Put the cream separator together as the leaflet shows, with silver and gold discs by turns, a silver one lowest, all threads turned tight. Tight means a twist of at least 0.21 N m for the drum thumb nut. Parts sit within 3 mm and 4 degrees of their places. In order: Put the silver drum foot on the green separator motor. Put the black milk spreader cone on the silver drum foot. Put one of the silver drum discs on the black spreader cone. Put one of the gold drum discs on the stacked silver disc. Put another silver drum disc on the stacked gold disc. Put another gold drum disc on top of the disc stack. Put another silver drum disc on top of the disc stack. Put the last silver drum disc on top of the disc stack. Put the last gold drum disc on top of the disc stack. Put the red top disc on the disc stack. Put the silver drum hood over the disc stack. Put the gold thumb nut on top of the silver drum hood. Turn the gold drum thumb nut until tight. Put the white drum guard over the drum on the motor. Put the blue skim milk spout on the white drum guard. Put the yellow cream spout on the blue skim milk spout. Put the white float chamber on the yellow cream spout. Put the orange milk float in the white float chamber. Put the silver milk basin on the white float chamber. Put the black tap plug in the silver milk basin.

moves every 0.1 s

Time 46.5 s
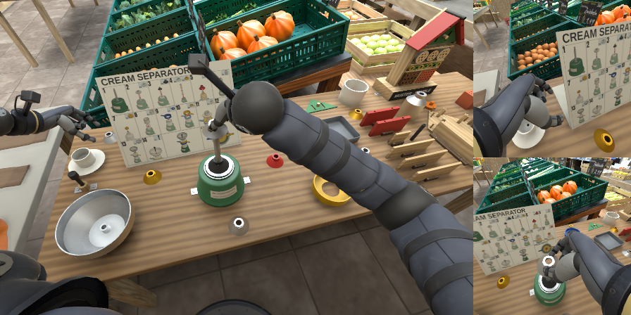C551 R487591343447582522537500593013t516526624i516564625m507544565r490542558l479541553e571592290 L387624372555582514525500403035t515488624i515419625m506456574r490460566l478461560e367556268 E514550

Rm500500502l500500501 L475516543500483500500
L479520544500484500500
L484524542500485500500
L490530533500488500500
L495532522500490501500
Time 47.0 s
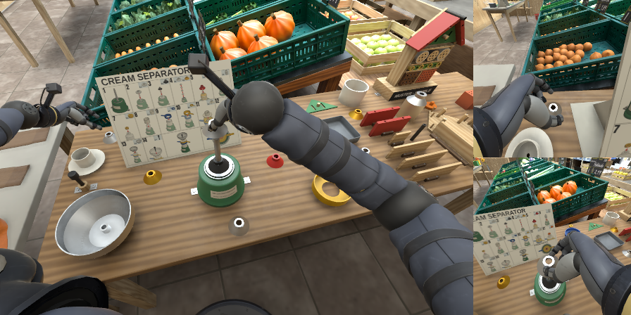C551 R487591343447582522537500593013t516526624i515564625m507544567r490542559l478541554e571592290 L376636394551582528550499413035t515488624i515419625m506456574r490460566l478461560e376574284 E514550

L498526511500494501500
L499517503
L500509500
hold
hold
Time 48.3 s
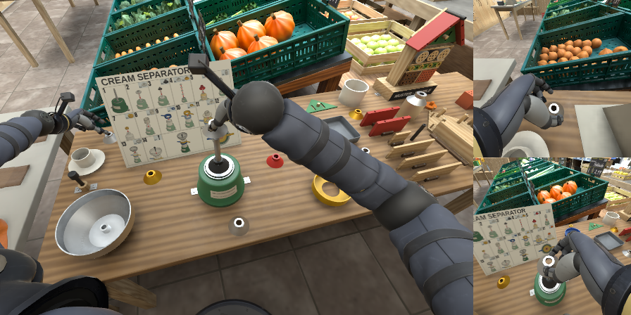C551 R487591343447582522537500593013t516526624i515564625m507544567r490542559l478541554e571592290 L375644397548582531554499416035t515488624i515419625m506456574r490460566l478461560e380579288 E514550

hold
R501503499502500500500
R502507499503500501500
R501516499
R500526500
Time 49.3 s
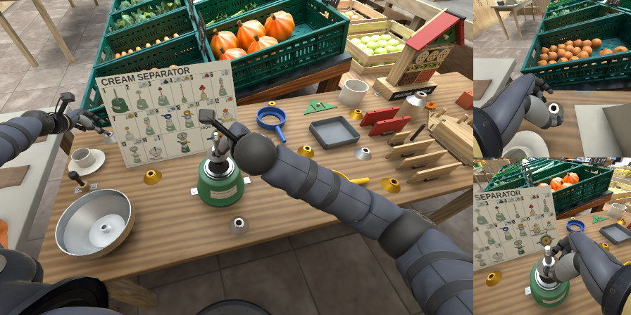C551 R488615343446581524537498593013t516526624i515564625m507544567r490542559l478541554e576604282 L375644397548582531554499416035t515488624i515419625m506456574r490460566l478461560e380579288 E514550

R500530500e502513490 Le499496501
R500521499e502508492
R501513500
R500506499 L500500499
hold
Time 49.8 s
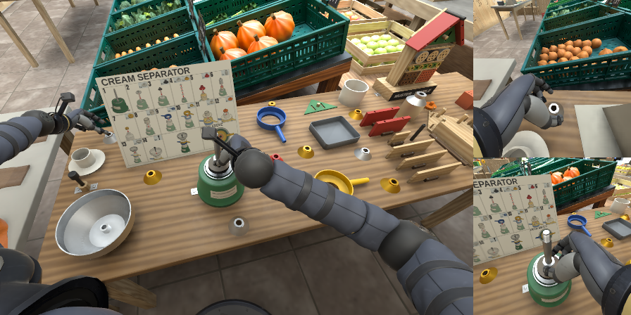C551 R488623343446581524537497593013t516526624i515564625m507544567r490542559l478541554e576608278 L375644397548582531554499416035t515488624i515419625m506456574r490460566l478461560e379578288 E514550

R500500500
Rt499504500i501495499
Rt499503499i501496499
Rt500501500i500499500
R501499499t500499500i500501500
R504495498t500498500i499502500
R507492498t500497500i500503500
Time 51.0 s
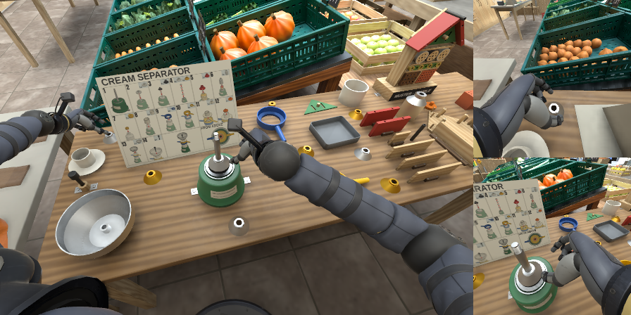C551 R503620347447581525540497592033t515513624i515580625m507543572r490540562l479539556e588606275 L375644397548582531554499416035t515488624i515419625m506456574r490460566l478461560e379578288 E514550

R546511521499505500500
R545512522499506500500m500500501r500500502
R544513522499506500500r500500502l500500501
R544512523500506500500
R544512524500505499500l500501501e515493494
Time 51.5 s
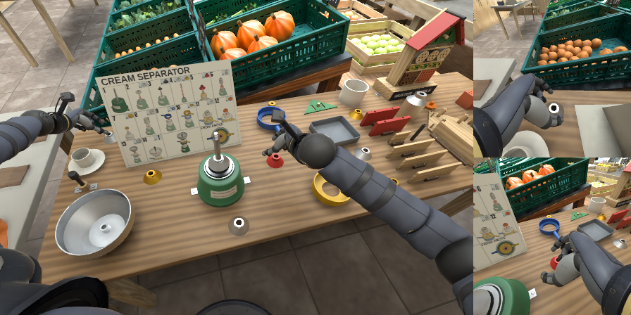C551 R527627359450581529549499587035t515513624i515581625m506544574r490540566l478538559e598604269 L375644397548582531554499416035t515488624i515419625m506456574r490460566l478461560e379578288 E514550

R544512524499505499500e513492496
R543512524499506500500e510493497
R543512525500506500500
R543512525500505500500
R542514524500505500500
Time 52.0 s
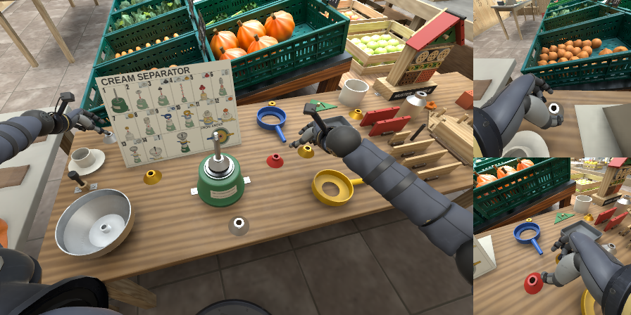C551 R550633372453582533557500582035t515513624i515581625m506544574r490540566l478539559e603600268 L375644397548582531554499416035t515488624i515419625m506456574r490460566l478461560e379578288 E514550

R540516523500504500500
R532517518500503500500
R522516513
R511514506
R503511502500500499500
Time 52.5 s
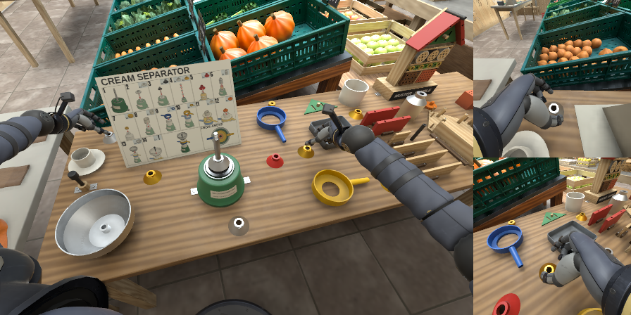C551 R565642381454582535560500580035t515513624i515581625m506544574r490540566l478539559e602600269 L375644397548582531554499416035t515488624i515419625m506456574r490460566l478461560e379578288 E514550

R500507500
hold
hold
hold
R499504499t500505500i500495500
R498510498
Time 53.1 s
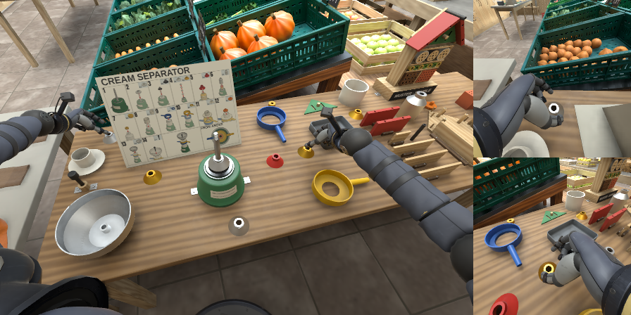C551 R565644381455582535560499580033t516514624i515580625m506544574r490540566l478539559e602601269 L375644397548582531554499416035t515488624i515419625m506456574r490460566l478461560e379578288 E514550

R499519498500500501500i500495500e497504499
R500524499t500504500i500495500
R500521500i500495500
R499514499t500503500i500495500
R500506499t500503500i500495500
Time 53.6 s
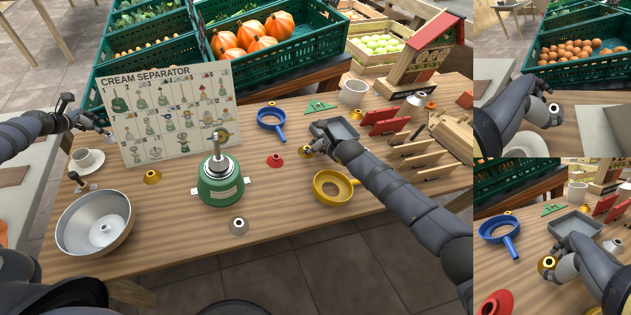C551 R565654380454582535560500580023t516520624i515572625m506544574r490540566l478539559e599604268 L375644397548582531554499416035t515488624i515419625m506456574r490460566l478461560e379578288 E514550

Rt499504500i499495500
Rt499504500i499495500
R500500500t500504500i500494500
Rt500504500i501494500
Rt500504500i501494500
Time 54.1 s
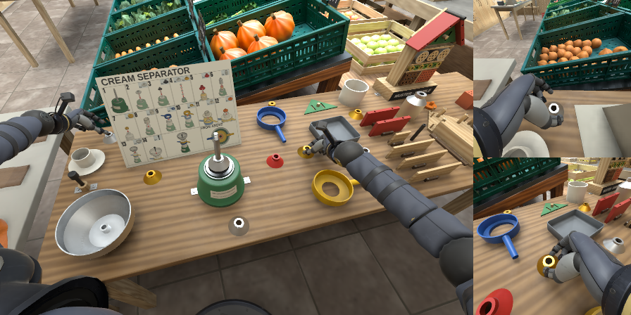C551 R565655380454582535560500580015t515524624i515565626m506544574r490540566l478539559e599604268 L375644397548582531554499416035t515488624i515419625m506456574r490460566l478461560e379578288 E514550

Rt500503500i500496499
Rt501507498i501493497m500500498r500501498l501500498
Rm500500497r500500497
Rt501509498i501492498m500500497r500500497l501500497
Rm500500497r500500497
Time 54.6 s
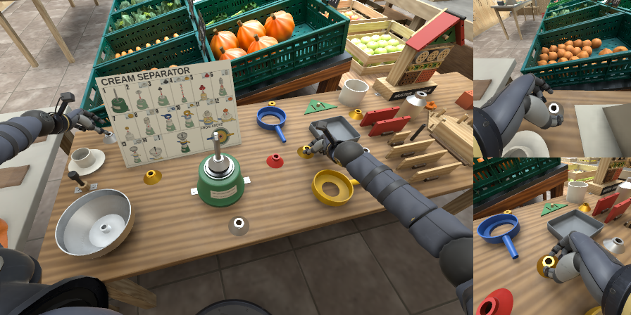C551 R565655380454582535560500580013t515525624i516563625m506544571r490540563l479539557e599604268 L375644397548582531554499416035t515488624i515419625m506456574r490460566l478461560e379578288 E514550

Rm500500497r500500497l500500498
Rt500506499i500495499m500500497l500500498
Rm500500497r500501498l500501498
R500500500
R500495500t501508499i501493499
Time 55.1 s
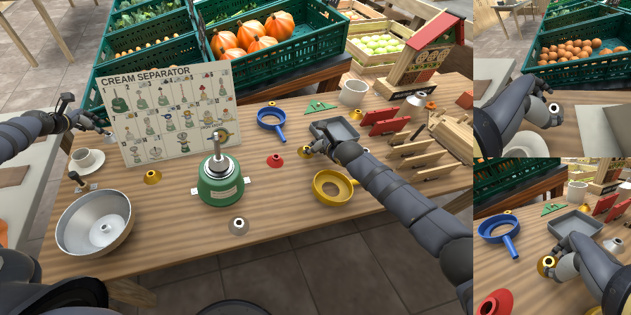C551 R565655380454582535560500580013t515526624i515563626m506544567r490541560l479540554e599604268 L375644397548582531554499416035t515488624i515419625m506456574r490460566l478461560e379578288 E514550

R499487499t501507499i501495499r500501499
R493474497t501506499
R485465493i501494498
R477459489500499500500e508490502
R471458486499498500500
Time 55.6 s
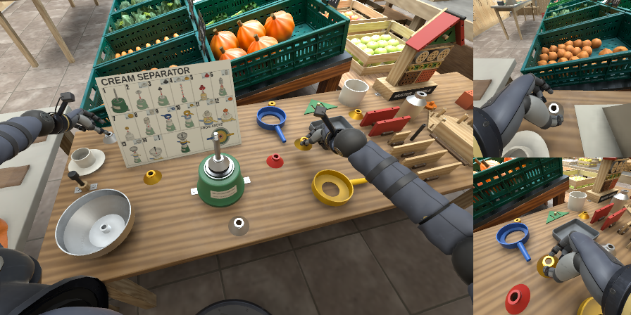C551 R557638377454582535560500580012t515526624i516563626m506544566r490541559l479540554e602601268 L375644397548582531554499416035t515488624i515419625m506456574r490460566l478461560e379578288 E514550

R467459484t501508498i501492498
R465462483500498500500t501509498i501491498m500501499r500501499l500501499
R464463483t501510498i501490498m500501498r500501498l500501498
R463464483500498500500t501511498i501489497m500501497e494491512
R462465482t501512497i501488496r499501498
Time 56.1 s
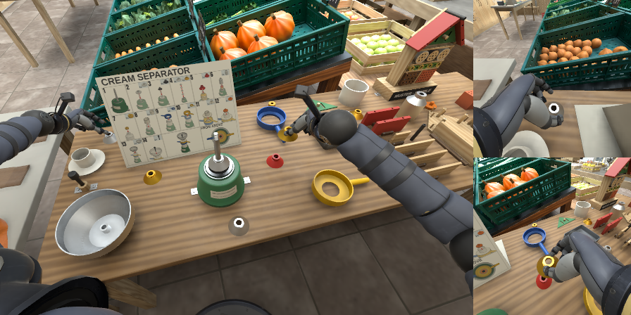C551 R538618367453582533558500582012t516526624i515563626m506545564r490542557l478541552e601598272 L375644397548582531554499416035t515488624i515419625m506456574r490460566l478461560e379578288 E514550

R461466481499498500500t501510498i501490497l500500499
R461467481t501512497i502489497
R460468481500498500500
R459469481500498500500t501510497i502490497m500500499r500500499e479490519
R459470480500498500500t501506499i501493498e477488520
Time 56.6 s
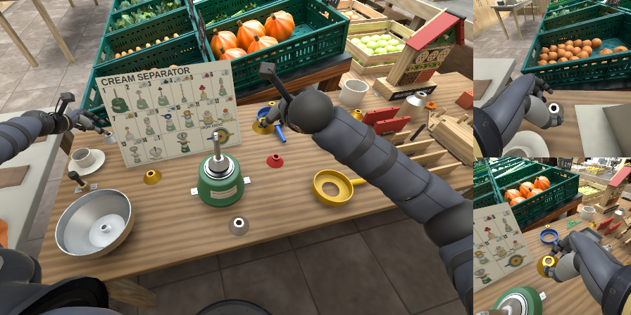C551 R517600357452582532555500583012t516526624i516563626m506545563r490543556l478541551e592593281 L375644397548582531554499416035t515488624i515419625m506456574r490460566l478461560e379578288 E514550

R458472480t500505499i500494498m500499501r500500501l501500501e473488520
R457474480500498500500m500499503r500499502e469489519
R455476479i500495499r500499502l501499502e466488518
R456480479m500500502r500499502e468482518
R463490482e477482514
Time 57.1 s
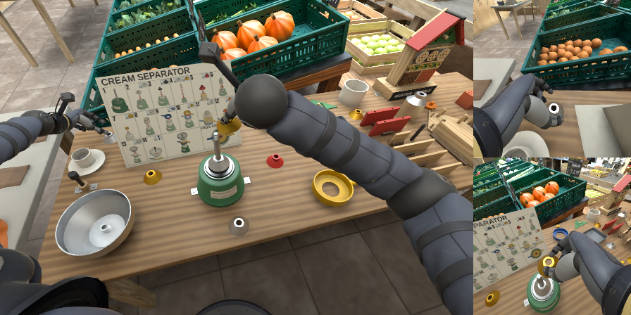C551 R493588346452582531553500585008t515529624i516560625m506544565r490541559l479540553e575586292 L375644397548582531554499416035t515488624i515419625m506456574r490460566l478461560e380578288 E514550

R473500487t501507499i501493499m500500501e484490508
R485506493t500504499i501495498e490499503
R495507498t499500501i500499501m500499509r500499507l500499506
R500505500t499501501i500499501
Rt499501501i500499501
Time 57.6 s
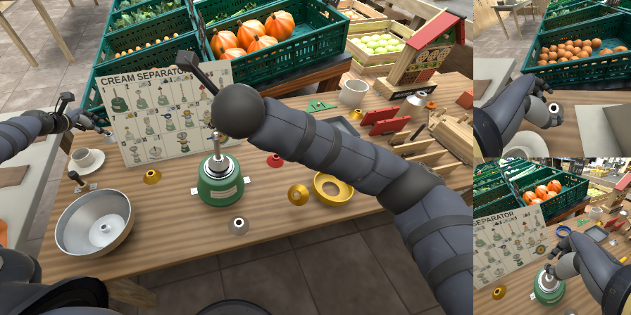C551 R488590343452582531554500584002t515533624i516556626m506543574r490540565l478539559e570584294 L375644397548582531554499416035t515488624i515419625m506456574r490460566l478461560e379578288 E514550

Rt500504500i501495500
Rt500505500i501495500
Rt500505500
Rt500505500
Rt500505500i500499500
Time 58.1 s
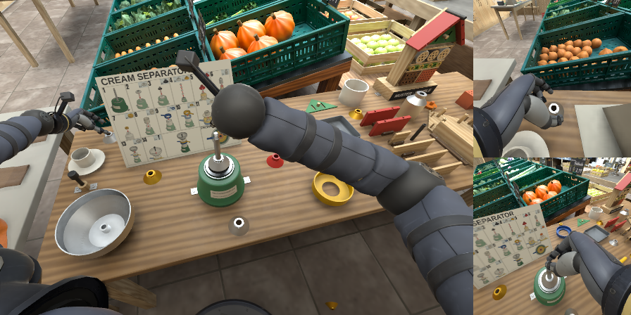C551 R488590343452582531553500585000t515539625i517552626m506543575r490540566l478539559e570584294 L375644397548582531554499416035t515488624i515419625m506456574r490460566l478461560e379578288 E514550

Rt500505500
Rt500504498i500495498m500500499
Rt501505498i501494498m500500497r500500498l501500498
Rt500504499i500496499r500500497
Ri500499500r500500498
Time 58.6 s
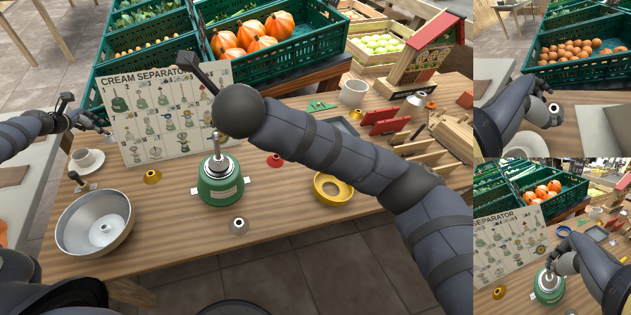C551 R488590343452582531553500585000t515539625i517550625m506543572r490540564l479539558e570584294 L375644397548582531554499416035t515488624i515419625m506456574r490460566l478461560e379578288 E514550

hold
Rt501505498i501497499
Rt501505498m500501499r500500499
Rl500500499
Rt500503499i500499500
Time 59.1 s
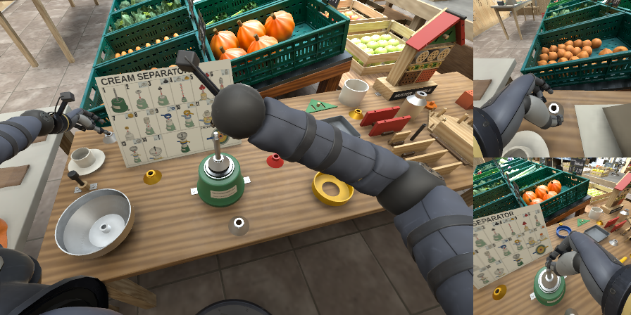C551 R488590343452582531553500585000t515539625i517550625m506544571r490540563l479539557e570584294 L375644397548582531554499416035t515488624i515419625m506456574r490460566l478461560e379578288 E514550

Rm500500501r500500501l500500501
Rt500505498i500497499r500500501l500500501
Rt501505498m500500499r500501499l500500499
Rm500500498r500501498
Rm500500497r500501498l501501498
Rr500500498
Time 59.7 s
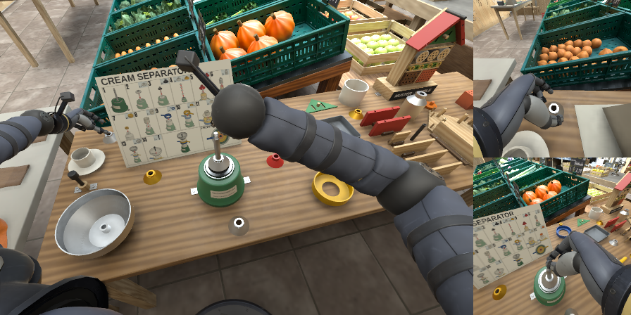C551 R488590343452582531553500585000t515540624i517551626m506544570r490541562l479540556e570584294 L375644397548582531554499416035t515488624i515419625m506456574r490460566l478461560e379578288 E514550

R504501500t500501500i501500500m500500499r500500499
R509503500t500488501i499514502m500500503r500500502l500500502
R521507500500502500500t500475500i498525501m500500505r500500503l500499504
R534512500500505500500t500474500i498528499m500500505
R543516500500507500500m500500502r500500502e533510486
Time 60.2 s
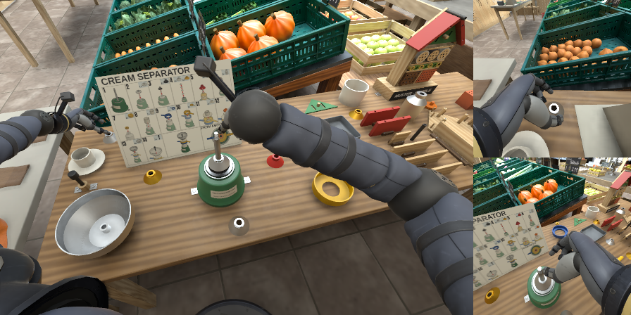C551 R496593343453582532556500583024t515519625i515573627m506544573r490541564l479539559e577587291 L375644397548582531554499416035t515488624i515419625m506456574r490460566l478461560e380578288 E514550

R548517500500509500500m500500501e536510483
R550518500500510500500r500499501e535510480
R551517500500510500500t501500500i500499500r500499501e534510477
R551518499500511500500i500499500e532509476
R551518499500512500500e530508476
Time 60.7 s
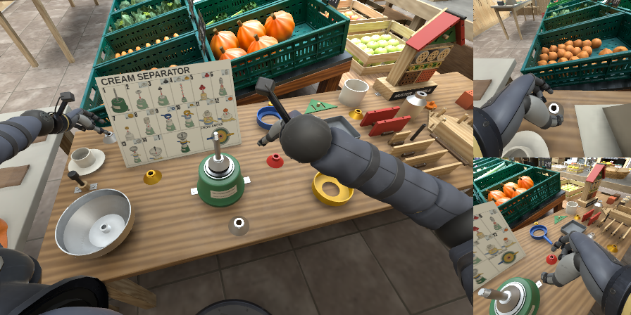C551 R523603344459582541570500571035t515512624i515581625m506544574r490540566l479539559e596592280 L375644397548582531554499416035t515488624i515419625m506456574r490460566l478461560e379578288 E514550

R551517500500512500500e529506475
R551517500500512500500e526504475
R550517500500513500500e524504475
R550517500500513499500e521503476
R551517500500513499500e520502475
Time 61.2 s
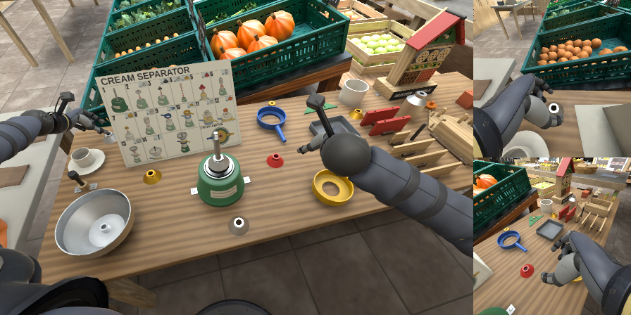C551 R551612344470582549585500553035t515512624i515581625m506544574r490540566l479539559e610594266 L375644397548582531554499416035t515488624i515419625m506456574r490460566l478461560e379578288 E514550

R551516499500513500500e519501475
R550516499500513500500e517500477
R550517499500513500500e515499478
R551516500500513500500e514498479
R551516499500513500500e513497480
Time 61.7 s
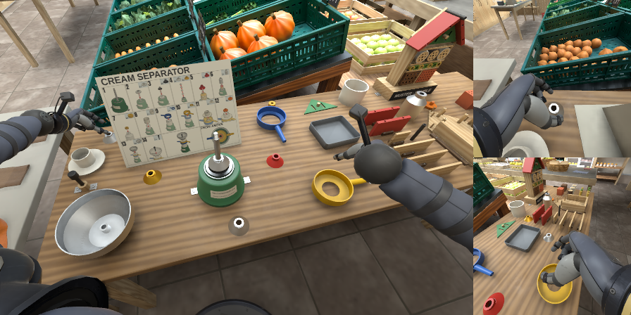C551 R579621344482582555595500531035t515512624i515581625m506544574r490540566l479539559e619594253 L375644397548582531554499416035t515488624i515419625m506456574r490460566l478461560e379578288 E514550

R551516499500512500500
R551516499500512500500
R551516500500512500500
R550517500500511500500e507496488
R550518499500510499500e507495489
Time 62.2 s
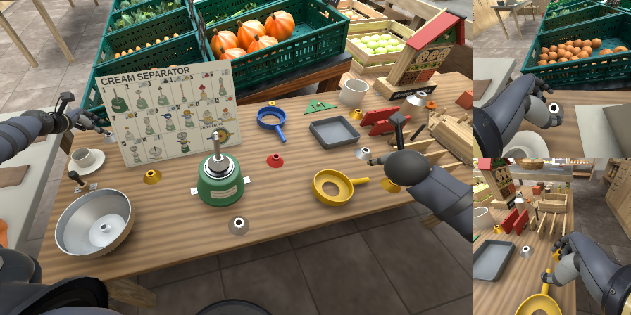C551 R607630344494582557600500510035t515512624i515581625m506544574r490540566l479539559e624593244 L375644397548582531554499416035t515488624i515419625m506456574r490460566l478461560e379578288 E514550

R549519499500510499500e505497491
R543521499500508500500
R533522499500506500500
R520520499500504500500
R508515500
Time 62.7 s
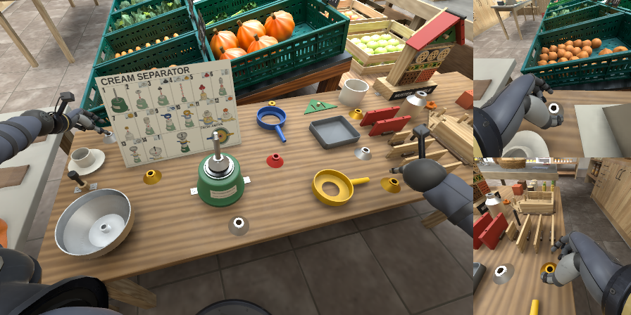C551 R627641344502582557600500497035t515512624i515581625m506544574r490540566l479539559e625593241 L375644397548582531554499416035t515488624i515419625m506456574r490460566l478461560e379578288 E514550

R501509500
hold
hold
hold
E492501
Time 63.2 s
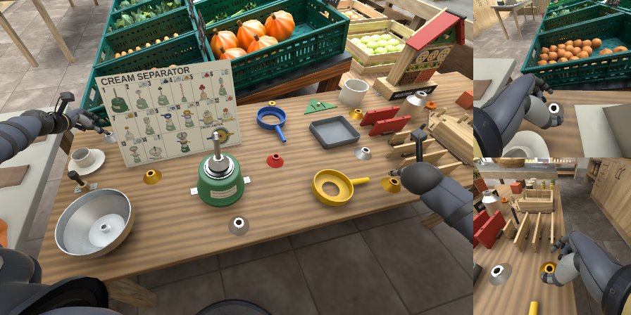C551 R627643344502582557600500497035t515512624i515581625m506544574r490540566l479539559e625594241 L375644397548582531555499416035t515488624i515419625m506456574r490460566l478461560e379578288 E514550

E471503
E440507
E408512
E380516
E359519
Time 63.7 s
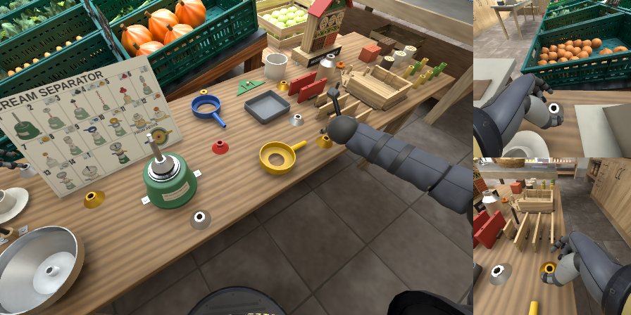C554 R569642386479582553593500537035t515512624i515581625m506544574r490540566l479539559e608593290 L317643334532582548583499445035t515488624i515419625m506456574r490460566l478461560e365577235 E491553

E348520
E349520
E360518
E381516
E410512
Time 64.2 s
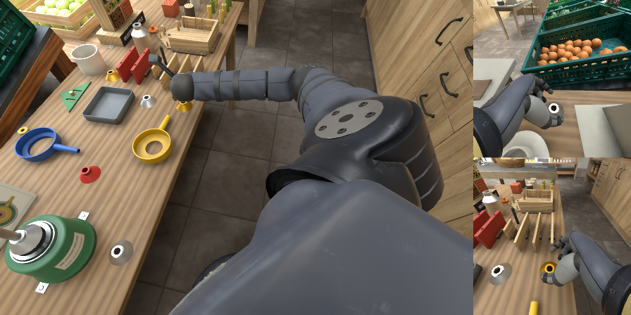C560 R442640392448582525543500590035t515512624i515581625m506544574r490540566l479539559e535591348 L293640181491582557599499517035t515488624i515419625m506456574r490460566l478461560e395574142 E448559

E445507
hold
hold
hold
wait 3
E501500
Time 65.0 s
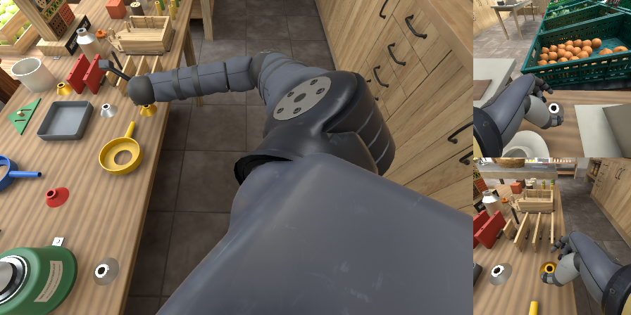C561 R420640382445582517530500595035t515512624i515581625m506544574r490540566l479539559e518591352 L302640154483582555595499530035t515488624i515419625m506456574r490460566l478461560e408574128 E440560

E514498
E539494
E572490
E604485
E629481
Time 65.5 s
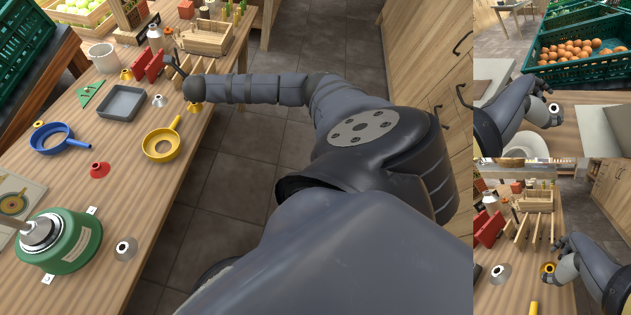C558 R472641399453582534558500581035t515512624i515581625m506544574r490540566l479539559e556592340 L288641219501582557600499499035t515488624i515419625m506456574r490460566l478461560e381575161 E458558

E643479
E646478
E636480
E614483
E582488
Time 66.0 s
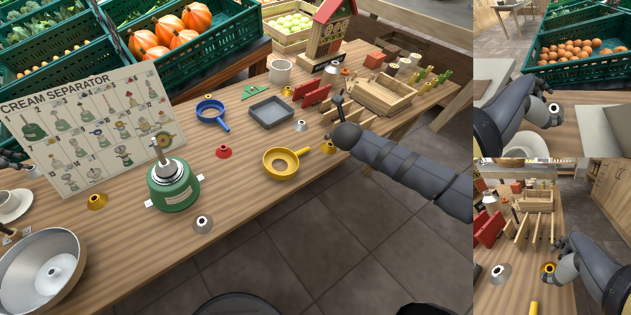C552 R592643374487582556597500523035t515512624i515581625m506544574r490540566l479539559e616594273 L335643359539582542575499433035t515488624i515419625m506456574r490460566l478461560e367578254 E499551

E547493
hold
hold
hold
hold
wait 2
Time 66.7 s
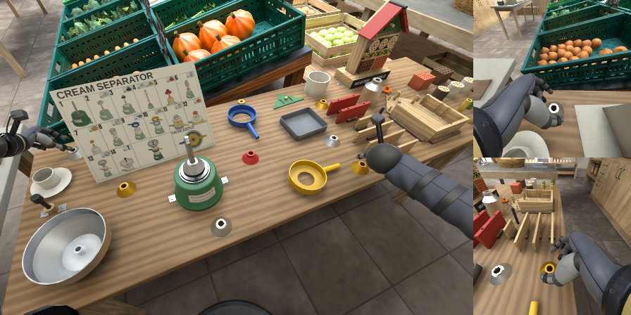C551 R608643362493582557599500512035t515512624i515581625m506544574r490540566l479539559e621594260 L351644377543582538566499425035t515488624i515419625m506456574r490460566l478461560e371578269 E506550

R500504500t500505500i500495500
R500510499
R500519499i500495500
R500523499t500504500i500495500
R500520500t500504500i500495500
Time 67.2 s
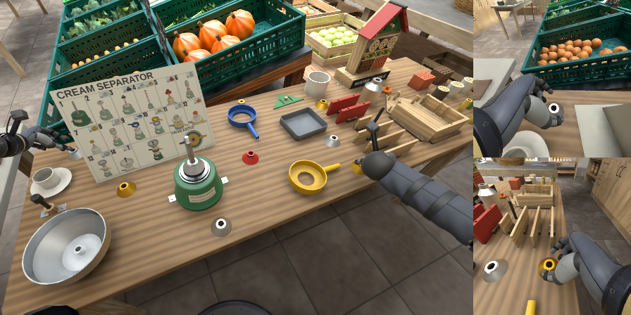C551 R608652362493582557599500512025t515518624i515574625m506544574r490540566l479539559e619597259 L351644377543582538566499425035t515488624i515419625m506456574r490460566l478461560e371578269 E506550

R500513500t500504500i500495500
R500506500t500504500i500495500
Rt500504500i500495500
R500500500t500504500i500495500
Rt500504500i500495500
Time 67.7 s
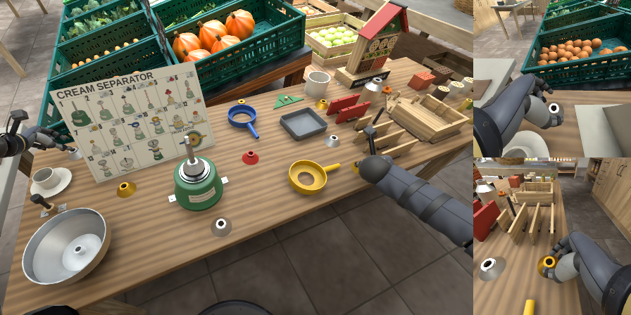C551 R608654362493582557599500512016t516524624i515566625m507544574r490540566l479539559e618599260 L351644377543582538566499425035t515488624i515419625m506456574r490460566l478461560e371578269 E506550

Rt499505500i500495500
Rt499505500i500495500
Rt500502499i500498499
Rt501506498i501494498m500500499r500500499l500500499
Rt501510497i502490496m500500497r500500497l500500497
